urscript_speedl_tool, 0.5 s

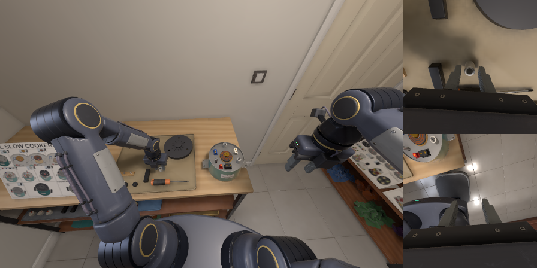R 295 370 200, 0 100 0, 99 0 -11, 48. L -234 694 375, 0 100 0, 100 0 -7, 34. Base. Camera 1592, 0 74 68, 100 0 0

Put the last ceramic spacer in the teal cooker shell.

speedl(in_tool([0.000, 0.000, 0.000, 0.00, 0.00, 0.00]), a=5) # right
rq_move(145) # right
speedl(in_tool([0.000, 0.000, 0.012, 0.00, 0.00, 0.00]), a=5) # left
rq_move(233) # left
set_base([0.000, 0.000, 0.000])
